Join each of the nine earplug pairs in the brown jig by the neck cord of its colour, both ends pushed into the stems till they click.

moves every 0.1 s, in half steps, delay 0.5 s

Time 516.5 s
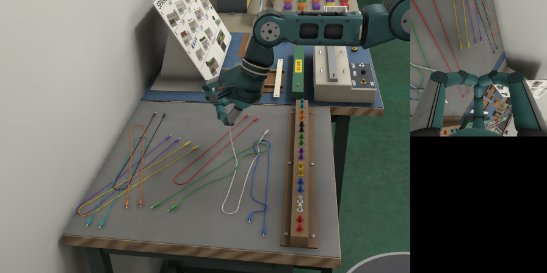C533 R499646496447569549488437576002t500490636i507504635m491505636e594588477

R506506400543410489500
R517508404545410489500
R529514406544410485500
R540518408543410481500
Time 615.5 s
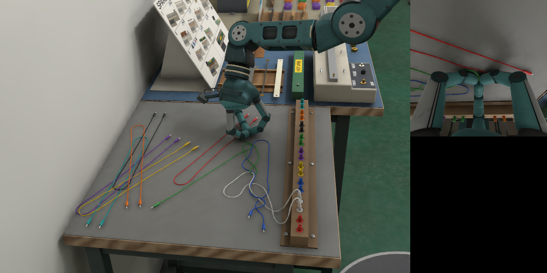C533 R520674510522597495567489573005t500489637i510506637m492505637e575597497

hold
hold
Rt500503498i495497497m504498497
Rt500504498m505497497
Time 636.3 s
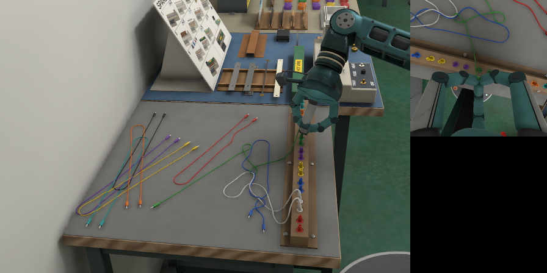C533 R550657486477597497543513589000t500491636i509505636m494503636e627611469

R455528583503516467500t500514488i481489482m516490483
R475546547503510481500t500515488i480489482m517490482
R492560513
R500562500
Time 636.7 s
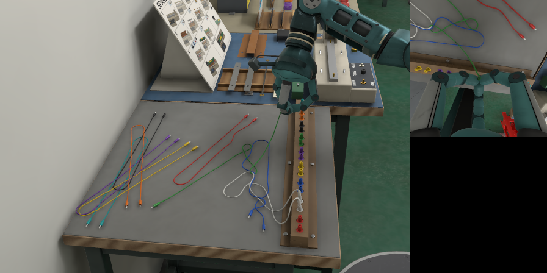C533 R541653503498600497554503584000t500491636i509505636m494503636e605610483

R502550498
R500528500
R500510500t500514489i482489483m516491484
Rt500511492i485492488m512493489
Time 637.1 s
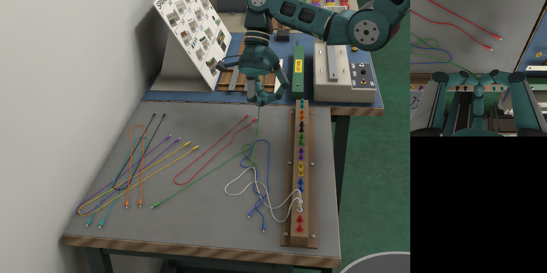C533 R532659520523597496563489577000t500491636i509505636m494503636e584602498

hold
R500502498
R500508500
R500514500
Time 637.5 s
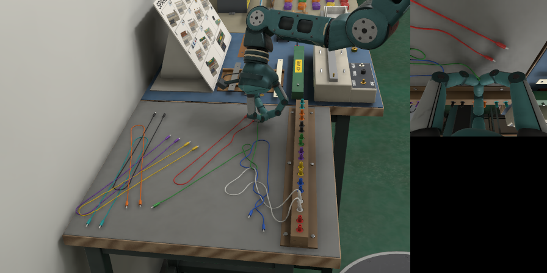C533 R532669520523597496563488577000t500491636i509505636m494503636e584601499

R500516500
R500516500t500508494i489493491m509495492
Rt500503498i496498497m503498497
R500502500t500499500i501500500m499500500
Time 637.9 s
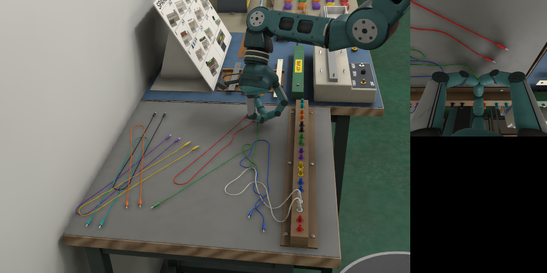C533 R532670520522597496563489577000t500491636i509505636m494503636e584602499

Rt500499500m499501500
Rt500498500i501501500m498501500
Rt500498500i502501500m498501500
Rt500495499i504502499m494503500
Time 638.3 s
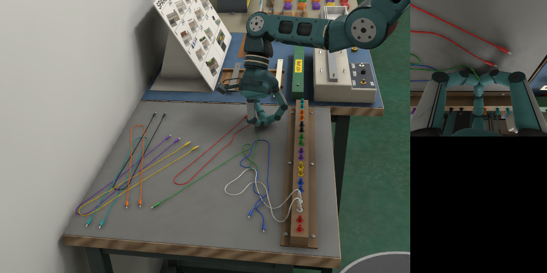C533 R532673520522597496563489577000t500491636i509505636m494503636e583601499

hold
Rt500498500i502501500
Ri500500501
R500498500
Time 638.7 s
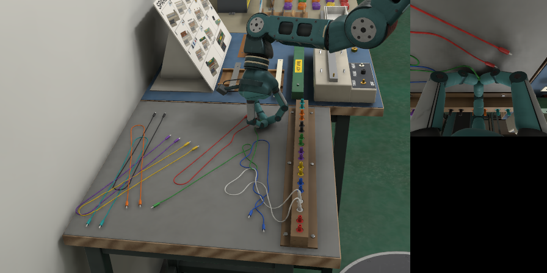C533 R532673520522597496563489577004t500489637i511506637m493504636e583601499

R500484500
R500468500
R500462500
R500466500
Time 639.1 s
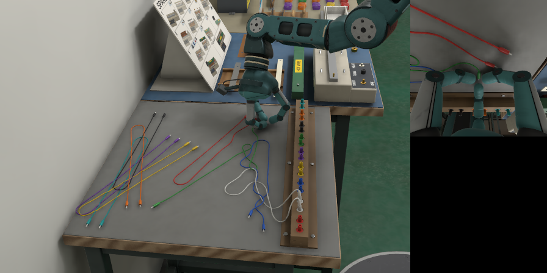C533 R532673520522597496563489577014t500485636i514508636m488507636e583601499

R500480500
hold
hold
R500500500
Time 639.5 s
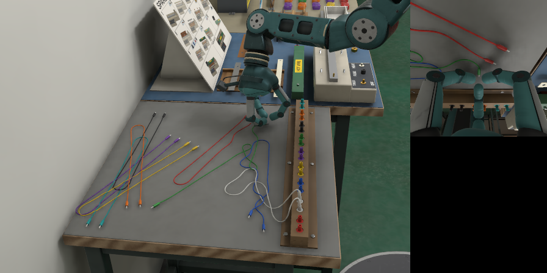C533 R532670521522598496563489577014t500485636i514508637m487507636e584602498

hold
hold
hold
hold
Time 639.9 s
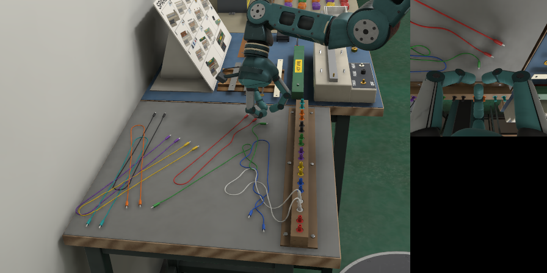C533 R532665520522597496563489577014t500485636i513508637m487507636e584602498

hold
hold
hold
hold
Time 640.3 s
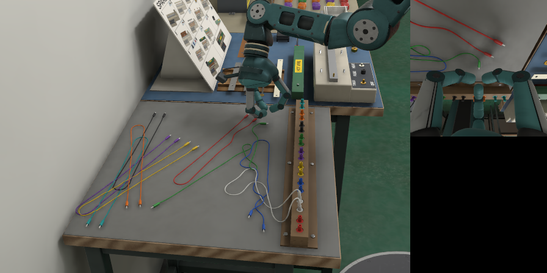C533 R532665520522597496563489577014t500485636i513508637m487507636e584602498

hold
hold
R498518500
R496534503500502500500
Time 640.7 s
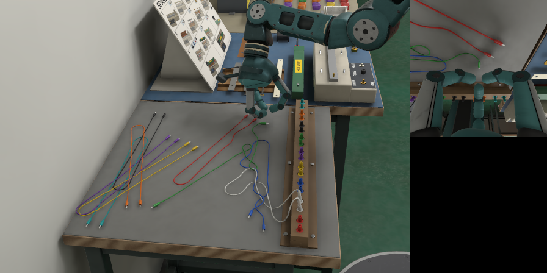C533 R532665521522597496563489577014t500485636i513508637m487507636e584602498

R496536503
R496532503500502500500
R498524500
R500516500
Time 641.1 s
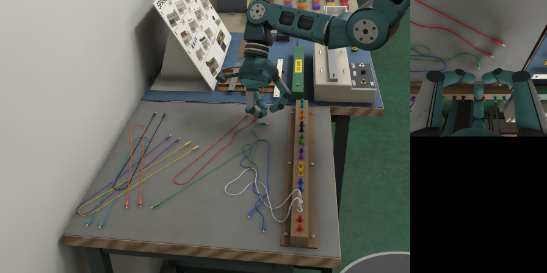C533 R532666521522597496563489577014t500485636i513508637m487507636e584602498

hold
hold
hold
Rt500504501i496498501m504498501
